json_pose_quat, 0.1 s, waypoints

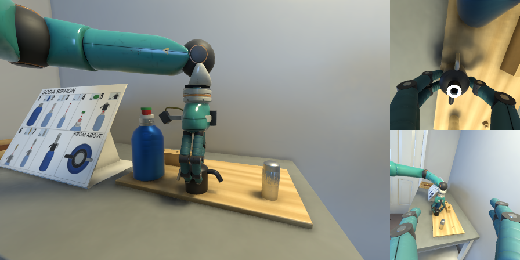R 450 -249 359, 32 95 -7, 90 -28 33, 126, tips 0 -75 146, 12 74 147, -12 74 147. L 498 165 56, 0 0 -100, 99 16 0, 44, tips 0 31 145, 12 -30 147, -12 -31 146. Base. Head 23 8. Camera 187 36 196, 91 39 -15, 39 -92 0
{"right": {"position": [0.450, -0.249, 0.359], "rotation": [0.299, -0.512, -0.521, -0.613], "gripper": 0.126, "thumb": [0.000, -0.075, 0.146], "index": [0.012, 0.074, 0.147], "middle": [-0.012, 0.074, 0.147]}, "left": {"position": [0.498, 0.165, 0.056], "rotation": [0.002, -0.650, -0.760, -0.001], "gripper": 0.044, "thumb": [0.000, 0.031, 0.145], "index": [0.012, -0.030, 0.147], "middle": [-0.012, -0.031, 0.146]}, "base": [0.000, 0.000, 0.000], "head": [0.403, 0.146]}

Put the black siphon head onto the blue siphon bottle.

{"right": {"rotation": [0.299, -0.513, -0.521, -0.613], "thumb": [0.000, -0.071, 0.146], "index": [0.012, 0.070, 0.147], "middle": [-0.012, 0.070, 0.147]}, "left": {"position": [0.498, 0.165, 0.058], "gripper": 0.029, "thumb": [0.000, 0.001, 0.133], "index": [0.012, -0.006, 0.139], "middle": [-0.012, -0.007, 0.140]}, "head": [0.401, 0.146]}
